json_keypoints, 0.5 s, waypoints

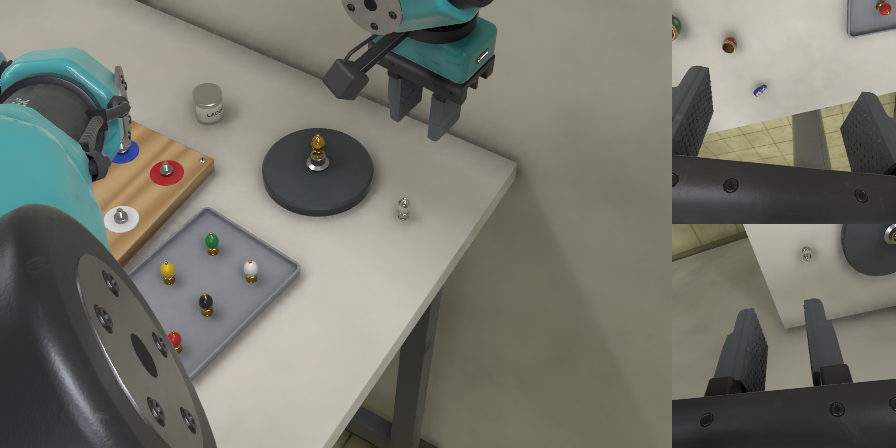R 708 -134 966, -1 0 -100, 92 39 -1, 30. L 672 256 980, 0 0 -100, 0 -100 0, 94. Camera 160 283 1621, 55 -33 -77, -50 -87 1
{"right": {"points": [709.1, -134.5, 1086.2, 685.1, -143.9, 966.4, 731.1, -124.7, 966.0]}, "left": {"points": [672.1, 256.5, 1099.9, 672.2, 199.5, 979.9, 672.2, 313.5, 979.8]}}

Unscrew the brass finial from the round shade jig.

{"right": {"points": [803.7, -109.1, 1036.2, 780.2, -100.5, 916.3, 827.3, -116.8, 916.2]}, "left": {"points": [672.1, 256.5, 1099.8, 672.1, 199.4, 979.8, 672.2, 313.4, 979.7]}}
